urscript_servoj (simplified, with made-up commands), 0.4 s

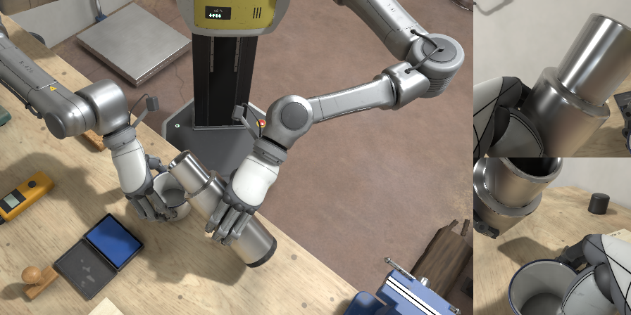R joints 73 76 -73 108 -104 38 -112, 624 -179 54, 1 50 -87, 100 -2 0, 75, tips 11 5 134, 25 97 135, 6 96 135, -11 92 131. L joints 82 42 -80 106 32 -46 88, 709 -80 111, 21 -38 -90, -87 36 -35, 51, tips 13 -16 133, 25 -81 134, 7 -86 135, -11 -92 131. Torso joints 651. Camera 1010 -123 806, -53 11 -84, 9 99 7
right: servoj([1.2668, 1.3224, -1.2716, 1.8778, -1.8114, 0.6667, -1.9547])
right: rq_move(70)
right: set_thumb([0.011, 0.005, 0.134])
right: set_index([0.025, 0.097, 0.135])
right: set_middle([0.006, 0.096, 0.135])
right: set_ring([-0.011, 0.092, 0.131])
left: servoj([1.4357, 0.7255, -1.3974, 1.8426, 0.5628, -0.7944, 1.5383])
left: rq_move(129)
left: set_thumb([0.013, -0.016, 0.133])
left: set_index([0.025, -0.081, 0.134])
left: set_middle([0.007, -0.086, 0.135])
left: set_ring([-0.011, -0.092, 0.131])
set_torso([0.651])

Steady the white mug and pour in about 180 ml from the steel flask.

right: servoj([1.2662, 1.3233, -1.2713, 1.8798, -1.8137, 0.6656, -1.9527])
right: rq_move(108)
right: set_thumb([0.010, 0.017, 0.134])
right: set_index([0.024, 0.089, 0.135])
right: set_middle([0.007, 0.092, 0.135])
left: servoj([1.4476, 0.7244, -1.4085, 1.8463, 0.5584, -0.8138, 1.5243])
left: rq_move(165)
left: set_thumb([0.014, -0.061, 0.119])
left: set_index([0.023, -0.057, 0.129])
left: set_middle([0.007, -0.073, 0.132])
left: set_ring([-0.011, -0.084, 0.131])
